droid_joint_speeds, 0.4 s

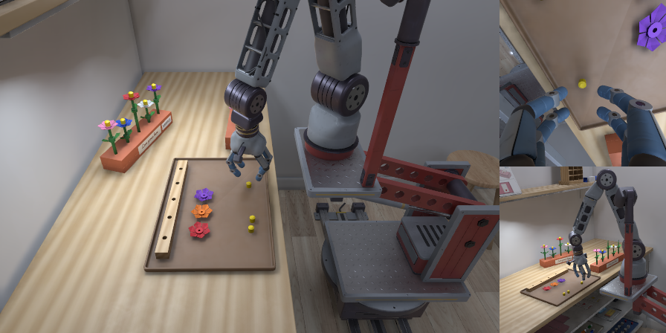R joints -35 16 141 -11 32 63, 563 153 58, -5 -17 -98, 95 -31 0, 44, tips 18 -30 147, 18 30 147, -18 30 147, -18 -30 146. Torso joints 358. Base. Camera 576 927 658, -1 -80 -60, -100 1 1

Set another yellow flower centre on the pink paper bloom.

[0.02, 0.17, 0.05, -0.09, -0.22, 0.09, 0.78, 0.000, 0.017, 0.000, 0.000, -0.018, 0.000, 0.000, -0.018, 0.000, 0.000, 0.016, 0.000, 0.000, 0.000, 0.000, 0.000]
